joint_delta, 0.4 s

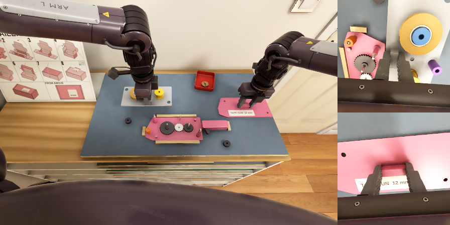R joints 101 42 -121 83 -67 11 -56, 542 -286 37, 0 0 -100, 11 -99 0, 39. L joints 115 29 -120 106 -68 16 80, 467 122 118, 0 0 -100, 99 10 0, 12. Torso joints 748. Base. Camera 126 6 585, 53 6 -85, 10 -99 0

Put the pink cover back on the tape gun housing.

R499501500500501500500490 L487427561553492492634488 T501 B500500500
